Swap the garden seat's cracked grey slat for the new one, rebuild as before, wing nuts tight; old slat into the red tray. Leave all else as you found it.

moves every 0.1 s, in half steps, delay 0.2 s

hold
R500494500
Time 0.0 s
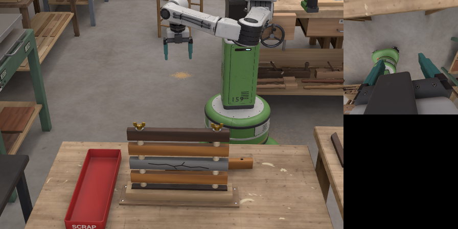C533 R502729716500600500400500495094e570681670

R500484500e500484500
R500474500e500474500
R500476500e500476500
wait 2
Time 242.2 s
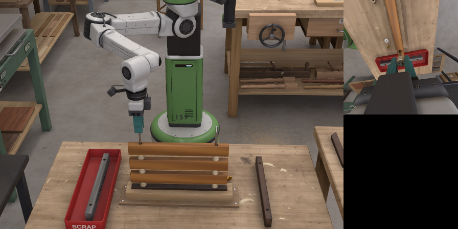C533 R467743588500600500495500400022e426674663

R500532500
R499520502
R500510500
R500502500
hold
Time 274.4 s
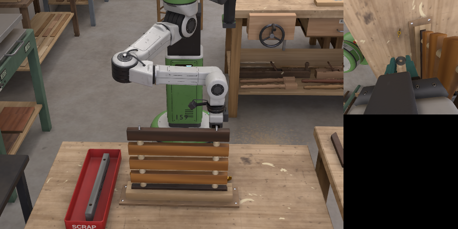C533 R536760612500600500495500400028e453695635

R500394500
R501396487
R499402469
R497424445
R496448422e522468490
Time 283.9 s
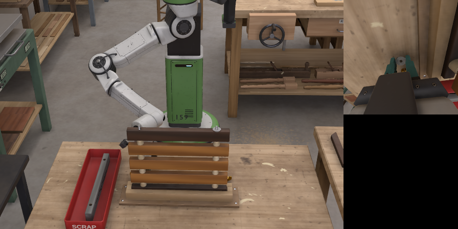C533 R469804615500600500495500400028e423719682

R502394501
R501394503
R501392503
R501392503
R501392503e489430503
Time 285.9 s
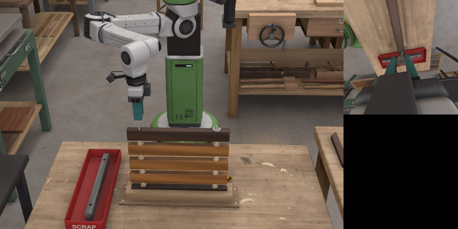C533 R468724588500600500495500400028e426671664

hold
R500502500
R500514500
R500528500
R500534500
R501534503
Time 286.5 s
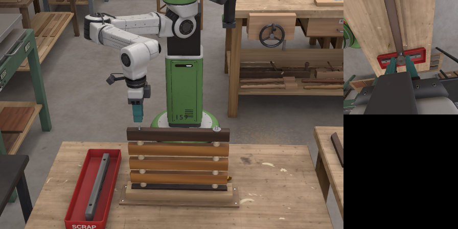C533 R468727588500600499495500400028e426673664

R501526503
R500518500e500502500
Re501498498
R500502500
hold
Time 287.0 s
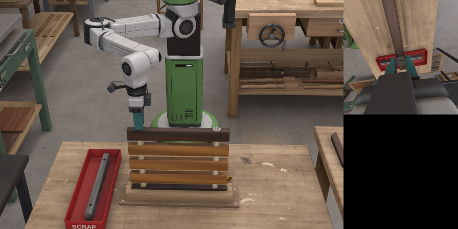C533 R468734588500600500495500400028e426676664

hold
R500504500
R500508500
R500510500
R500510500
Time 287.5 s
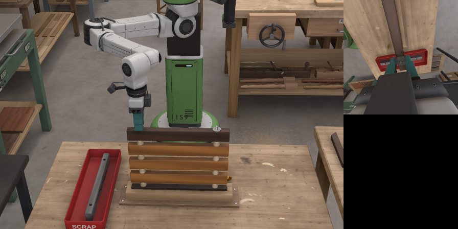C533 R468735588500600499495499400028e426676664

hold
hold
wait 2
R501500503500500500515
hold
R500500500
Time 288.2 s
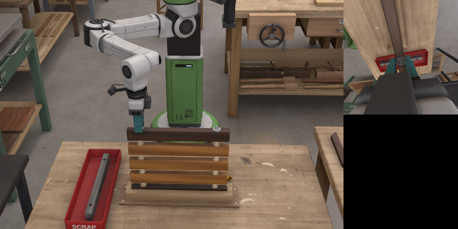C533 R468736588500600499495499400028e425677664

hold
hold
hold
hold
hold
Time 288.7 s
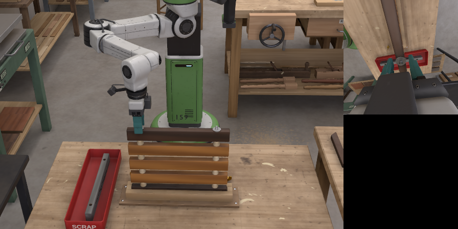C533 R468736588500600499495500400043e425677664

R500482500
R501462503
R499446513
R498440529500502500500e493458524
R498456556500506500500
R497480581500510500500
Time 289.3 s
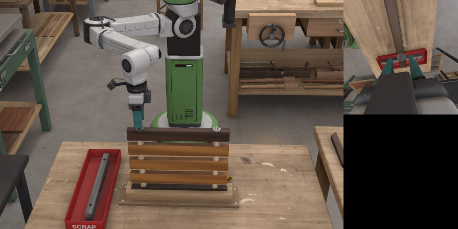C533 R467726591500600499495499400043e425671667

R495510594503512499500
R491536592503512499500e469510574
R490566570500512500500
R487588548500512500500
R487602523501512498500
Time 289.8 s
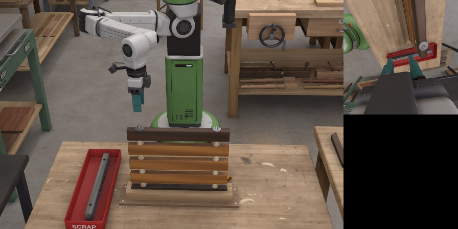C533 R465731613500600499484499401043e417673684

R486606508500512500500e491564511
R487608502500512500500e497560501
R487610499500512500500
R485610498500512500500
R485604498499512502500
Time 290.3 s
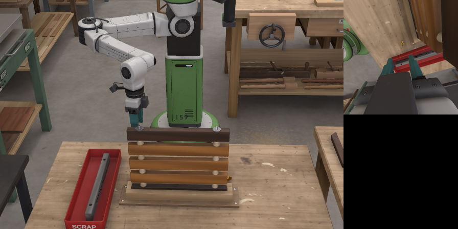C533 R462761616501600500473500404043e415691688

R487608499499512502500
R487608499500512500500e511564504
R487604499500512500500e514560503
R488594500499512502500e515554502
R491572500499510502500e512542500
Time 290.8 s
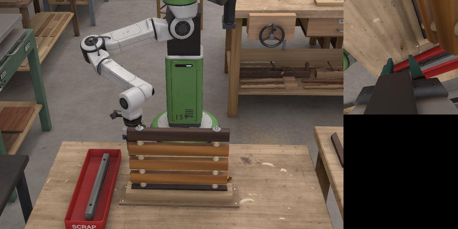C533 R458790616501600500462500407043e418709688

R494544499
R497522501500502500500
hold
hold
hold
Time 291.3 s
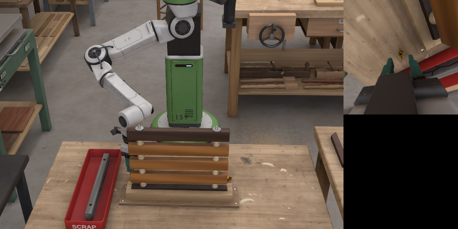C533 R457801616500600500458500409043e420715688

R498512499
R498528499
R500542500
R500548500
R500542500
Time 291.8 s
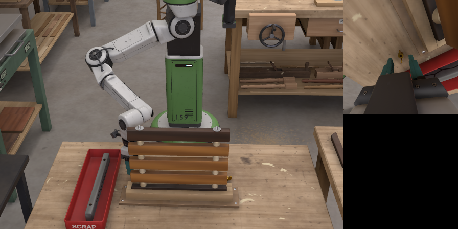C533 R456808616500600500458500409043e421719688

R500528500
R500514500
hold
hold
R502498501498500499460
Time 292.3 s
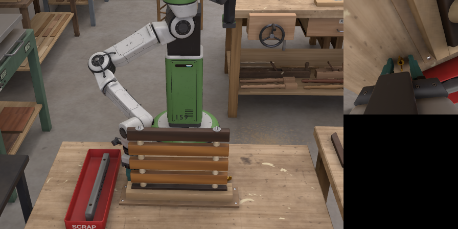C533 R456814615500600500458500409043e423723688

R500498500498500499460
R499500502500500500460
hold
R500498500500500500461
hold
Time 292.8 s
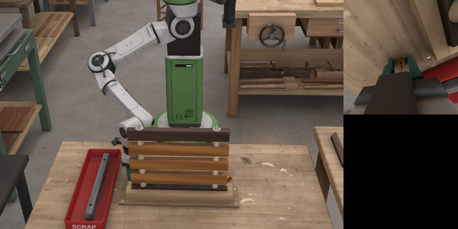C533 R456814616500600500458500409030e422723688

hold
R500500500
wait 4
R500482500
R500460500
R500432500
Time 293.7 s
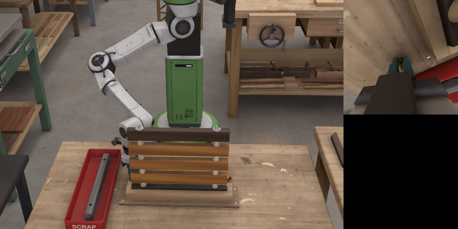C533 R456812615500600500458500409017e422722688

R502408501e480446503
R504394500500498500500e479436500
R509392500500494500500e481430496
R512392502503490499500e484432496
R512390502503486499500e489436496
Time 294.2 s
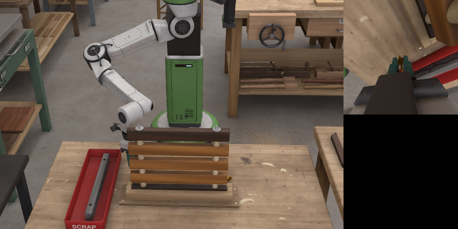C533 R457788615500600499460499408017e417708689

R515390502500486500500e491432495
R515392502500486500500
R516392500500488500500
R516390500501488498500
R515392502501486498500e502428497
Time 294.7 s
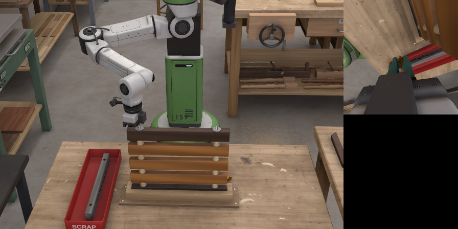C533 R461758616500600499471499404017e415689688

R514392499500486500500
R514394487500486500500
R515402469500488500500
R514422443502488501500
R510444423502488501500e530470432
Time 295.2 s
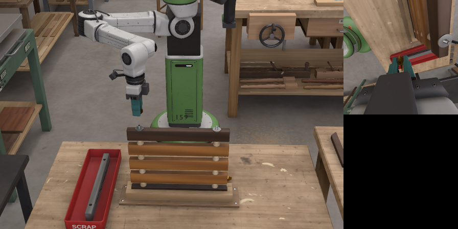C533 R465732614500600499483499402017e417672685

R507468407500488500500e534484425
R504486408498488499500e534498428
R503498426498492499500e528506442
R502502453499496502500e521502464
R500502479499498502500
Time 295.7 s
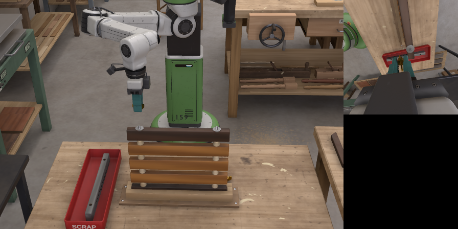C533 R467721591501600500494500400017e425669666

R499500493
hold
hold
hold
hold
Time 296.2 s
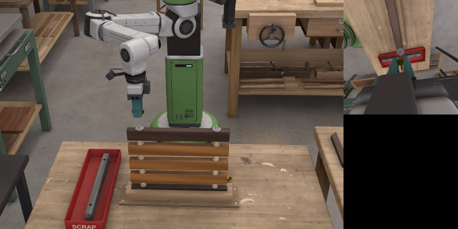C533 R468722588500600500495500400017e427669664

R499500502
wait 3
R502512501
R502526501
R500538500
R499542502
R499536502
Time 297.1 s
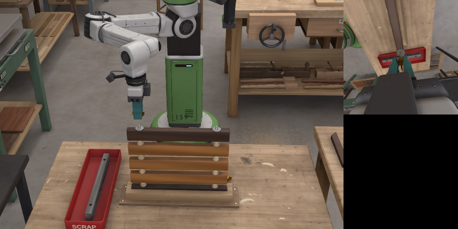C533 R468727588500600500495500400017e426672664

R500522500
R500516500
R502514501
hold
R500502500
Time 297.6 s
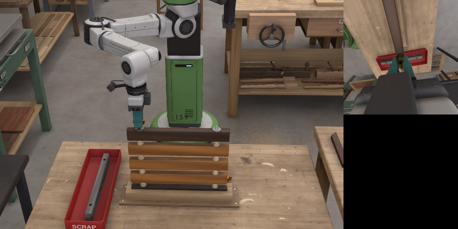C533 R467733588500600500495500400017e426676664

R500502500
hold
R500502500500506500500
R500502500500544500500e500492500
R500502500500586500500
R499502502500606500500e501486503
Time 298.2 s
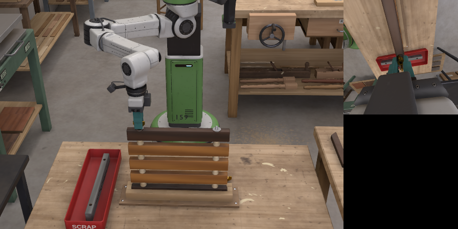C533 R467733588500600500482500402017e426676664

R499502502500608500500
R500502500500608500500e502486501
R500502500500610500500
R500502500500610500500e502486501
R499502502500608500500
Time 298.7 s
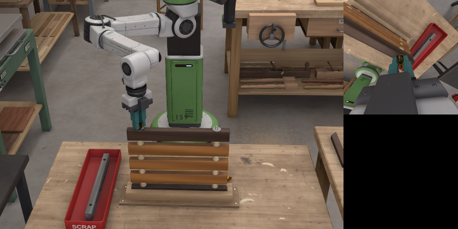C533 R467734588500600500412500453017e426672664

R499502502500608500500e503480502
R499502502500610500500
R500502500500610500500
R500502500500610500500e505482499
R499502502500610500500
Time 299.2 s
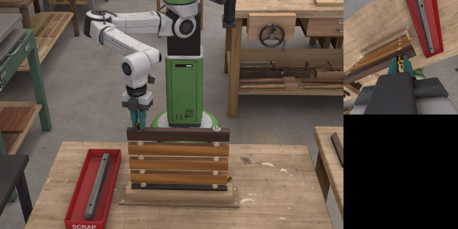C533 R468734588500600500414500550017e427668664

R499502502500608500500
R499502502500608500500e505480499
R499502502500610500500
R499502502500610500500e508478498
R498502499500602500500
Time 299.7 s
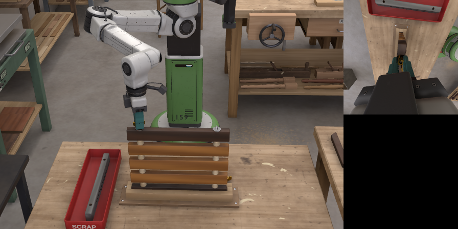C533 R468734588500600500508500600017e428663664

R498502499500564500500
R499502502
hold
hold
hold
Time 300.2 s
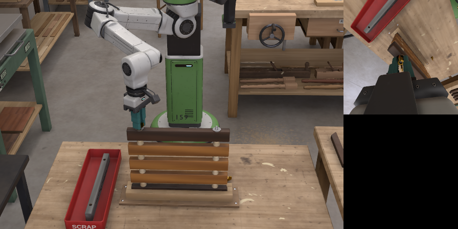C533 R468734588500600500553500585017e429660664

R497502501502500501530
hold
R499502502
R499502502
hold
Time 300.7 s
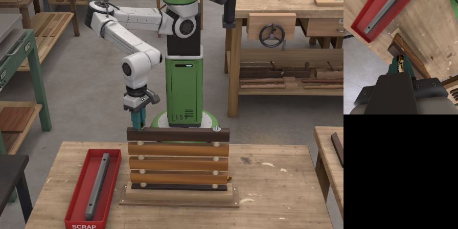C533 R468734588500600500554500584020e429660664

hold
hold
hold
R500498500500492500500
R500498500500456500500e497504501
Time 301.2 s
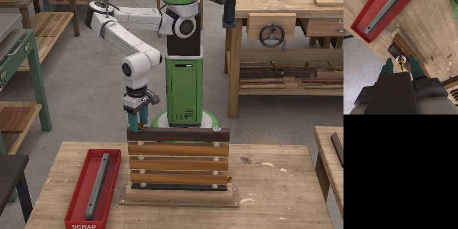C533 R467734589499600501553500585047e429660664

R500500500500418500500
R500500500500400500500e494516503
R500502500501396498500
R500498500500394500500
R500500500500394500500e495516501
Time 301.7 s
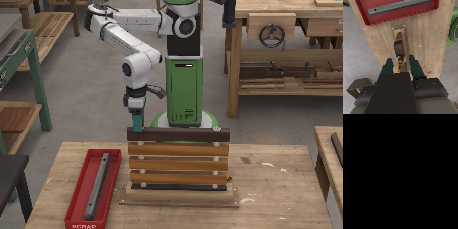C533 R467734588500600500476500597047e428664664

R501500503500396500500
R502500501500396500500
R500500500500394500500e496518500
R500500500500394500500
R500500500500396500500e498512499
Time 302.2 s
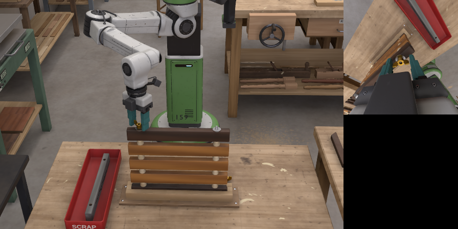C533 R467734588500600499406500533047e427669664

R500500500500396500500
R500498500500396500500e498512499
R500498500500396500500
R500498500500394500500e498512499
R500500500500394500500
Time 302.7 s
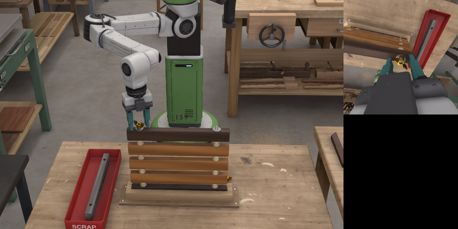C533 R467734588500600500414500449047e426673664

R500500500500396500500e499508502
R502500501500396500500
R502498501499394502500e499510497
R500500500499394502500
R500500500500396500500e499506502
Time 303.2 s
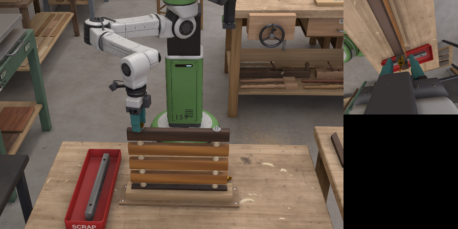C533 R468734588500600500506500400047e426676664

R500502500500396500500
R500498500500394500500
R499498502500394500500e499510497
R500500500500396500500
R502500501500396500500e500504500
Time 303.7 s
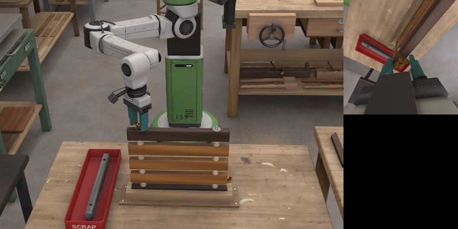C533 R467734588500600500581500441047e425679664

R502502501500396500500
R499496502500396500500e501504498
R500498500500394500500
R500500500500402500500e499502502
R500500500500438500500
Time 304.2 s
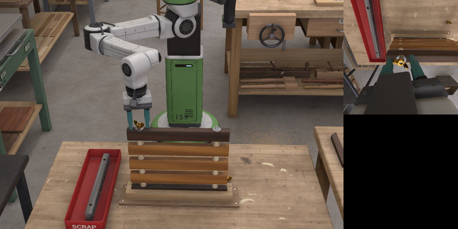C533 R468734588500600501590500543047e426681663

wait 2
R500500500500500500460
R500500500500500500460
R500500500500500500460
hold
R500498500500500500460
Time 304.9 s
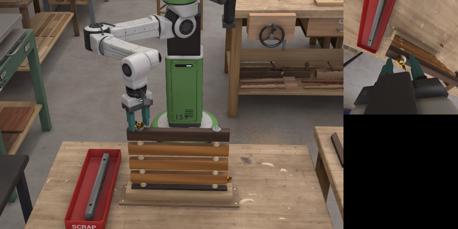C533 R467734588500600501581500559047e426681663

R500498500500500500465
hold
hold
R499500502500508500500
R499500502500544500500
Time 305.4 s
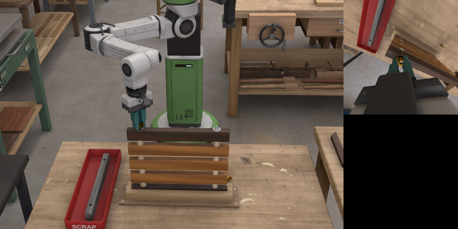C533 R467734588500600501581500559016e426681663

R500500500500584500500
R500500500500602500500e500494500
R500500500500604500500
R500500500500604500500e500490500
R500500500500606500500
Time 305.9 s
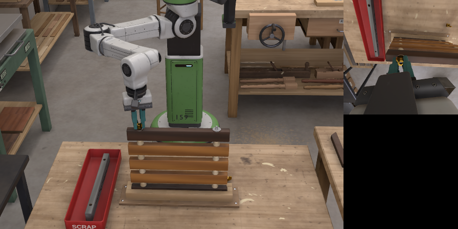C533 R468734588500600501600500501016e426681663

R499500502500606500500e500486504
R499500502500604500500
R499500502500604500500
R500500500500606500500e500490500
R500500500500606500500
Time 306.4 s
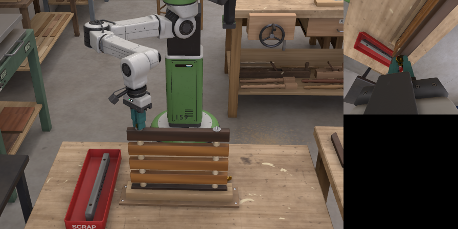C533 R468734588501600500557500418016e425678664

R500500500500606500500e501484503
R499500502500606500500
R499500502500604500500
R498500499500604500500e501490498
R498500499502606501500
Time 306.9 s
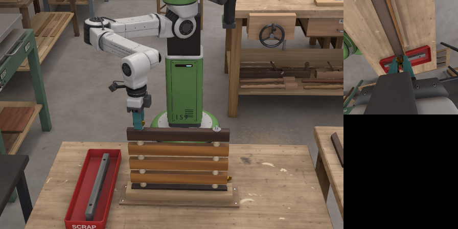C533 R468734588500600499454499411016e426675664

R499500502500606500500e503484499
R499500502500604500500
R499500502500604500500e503486499
R500500500500606500500
R499500502500606500500e504480500
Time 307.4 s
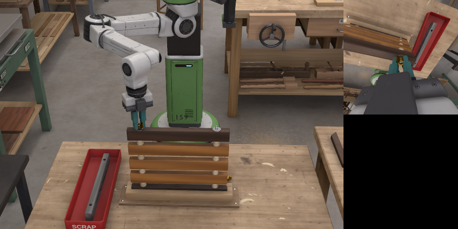C533 R468734588500600499401500489016e426672664

R499500502500606500500
R500500500500604500500
R500500500501604498500e504486498
R500500500500606500500
R499500502500606500500e504480500
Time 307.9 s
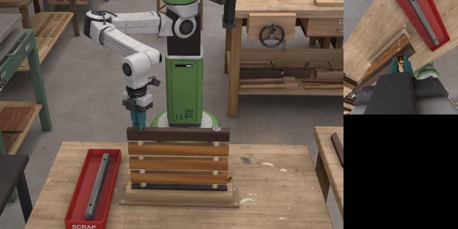C533 R467734588500600500429500570016e427668664

R499500502500604500500
R499500502500604500500e507478499
R500500500500606500500
R500500500500598500500
R500500500500562500500
